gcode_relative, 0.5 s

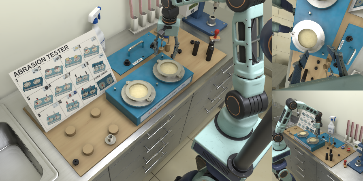R 489 -106 162, -1 1 -100, 84 54 -1, 77. Base. Camera -91 670 1002, 46 -46 -76, -70 -72 1

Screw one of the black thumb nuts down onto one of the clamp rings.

G91 G1 X27.1 Y-113.9 Z6.0 A0.2 B-0.4 C-1.0 S51.8
